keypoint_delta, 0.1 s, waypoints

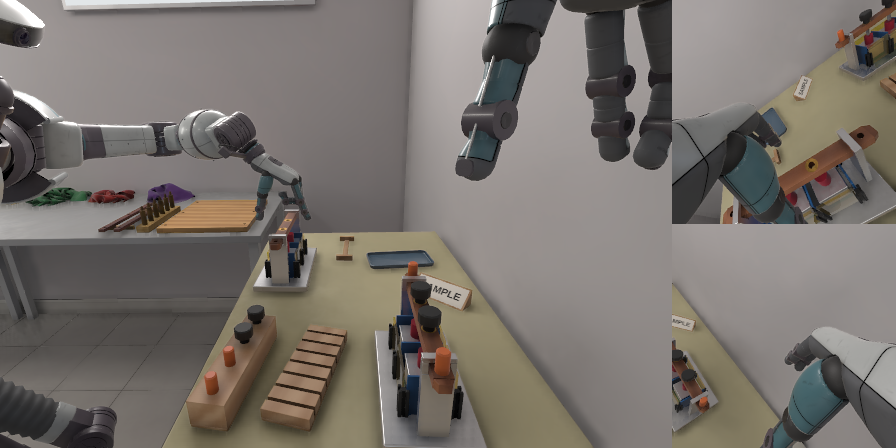R 153 31 247, 0 100 0, 93 0 37, 119, tips 21 -14 152, 30 130 154, 6 130 155. L -146 290 937, 3 100 1, -100 3 7, 80, tips 21 13 152, 22 -121 155, 8 -54 93. Base. Camera 461, -1 32 95, 100 2 0

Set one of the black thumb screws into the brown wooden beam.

R499500500501499500501499500t500500500i500500500m500500500 L500484491509500498490501500t500491502i500506499m500500500 B500500500
